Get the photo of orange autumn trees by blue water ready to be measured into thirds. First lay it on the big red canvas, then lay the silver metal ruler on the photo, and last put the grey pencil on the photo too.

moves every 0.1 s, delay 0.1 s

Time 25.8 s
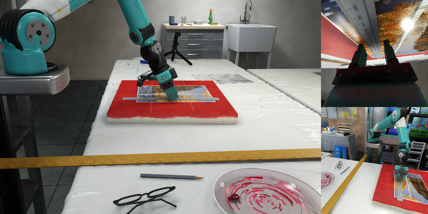C519 R515584522544590501499500600045e464471499

R500502500500500500490
R500502500500500500490
R500502500500500500490
R500502500500500501490
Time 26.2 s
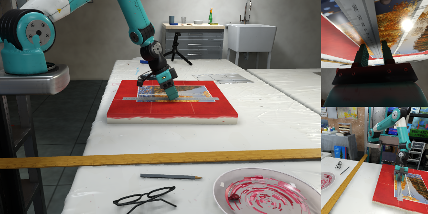C519 R515584523544590501499500600036e464471500

R500502500500500501490
R500502500500500500490
R500502500500500500490
R500502500500500500490
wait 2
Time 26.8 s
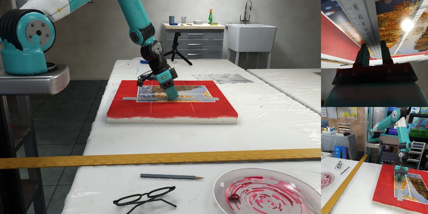C519 R515584522544590500499500600031e464471499

R500499501
R501497504
R502496513500499500500
R503498521500499500479
R502499517500499500500
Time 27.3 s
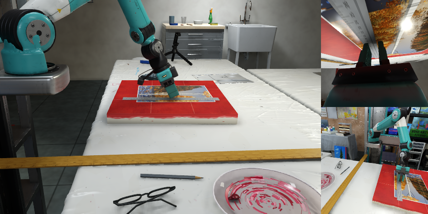C519 R515583526544590501498500600020e464471500

hold
R500500501
hold
R500500500
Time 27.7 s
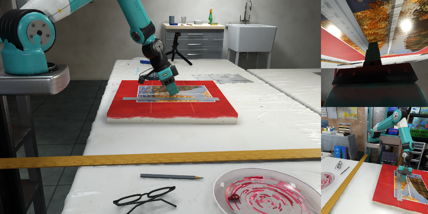C519 R516583529544590501498500600000e463473502

hold
R500496499
R500491497500500500510
R500485489500500500507
R501481480500501500507
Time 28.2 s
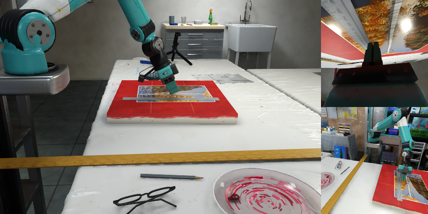C519 R516581528544590501498500600008e463471501

R501481467
R501485456500501500505
R502490444500501499500
R502496438500501499504
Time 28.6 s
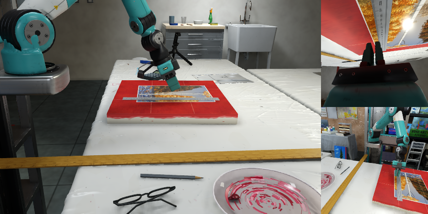C519 R516574513544590501499500600008e463462492

R502500434
R502501435500501500503
R502501434500502500500
R502501434499502500503
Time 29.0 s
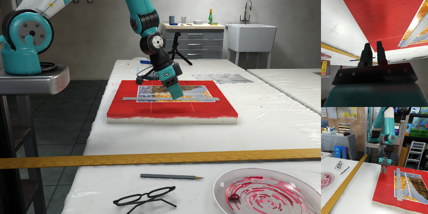C519 R516574482545589500501499600015e470455473

R502501435
R502501434500501500503
R502501434500501499500
R502501434500501499503
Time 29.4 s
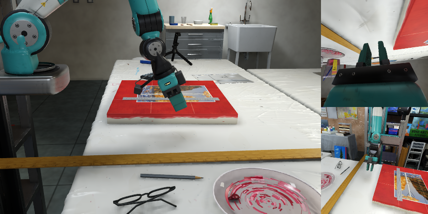C519 R517574455545589499502500600021e475454453

R502501433
R502500435500501500500
R502501434500502500500
R501502435
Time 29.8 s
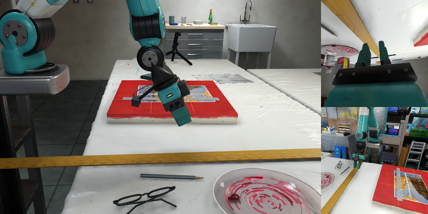C519 R517574427546589498504500600024e476454430

R500506440500501499500
R498512443500501499503
R496518453
R494520464500501500500
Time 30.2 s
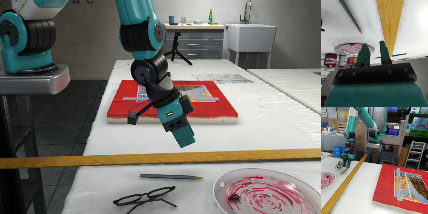C519 R517579403546589498505500600027e474460410

R495518477
R496514485499501500500
R498508494
hold
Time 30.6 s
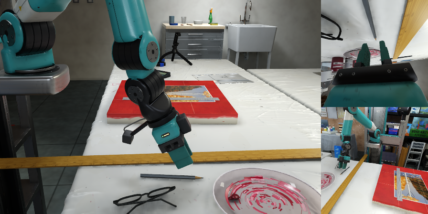C519 R515585396546589497506500600027e474465404

hold
hold
R498505501
R496511502
R494517503
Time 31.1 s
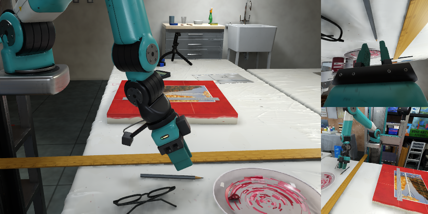C519 R514587396546589497506500600027e476467403

R495518503
R497515502
R499510501
R499505500
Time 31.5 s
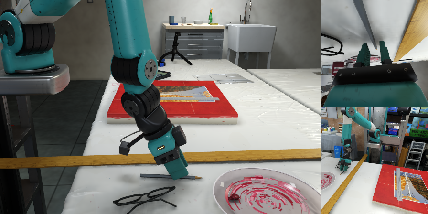C519 R513593398546589497506500600027e478472401

R500502500
hold
R500501500500500500473
hold
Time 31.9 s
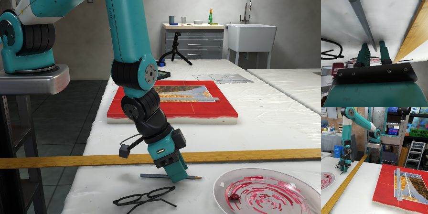C519 R513594398546589497506500600027e478473401

hold
hold
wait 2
R501495500
R502488499
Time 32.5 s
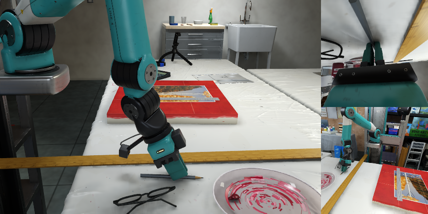C519 R512594398546589497506500600007e478473401

R507476497
R511468495
R512470495
R509478496
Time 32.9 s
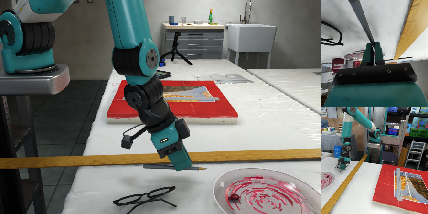C519 R515586396546589497506500600007e475466404

R505489498
hold
hold
hold
